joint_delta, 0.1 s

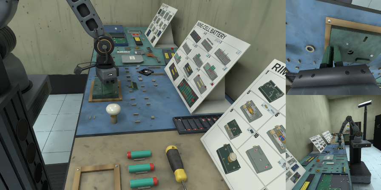R joints 85 24 129 0 26 165, 88 -344 842, 0 -1 -100, 94 34 0, 8. Torso joints 479. Base. Camera -597 -371 1225, 85 -15 -51, -15 -99 4

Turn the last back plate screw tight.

R500499500500502500515 B500500500
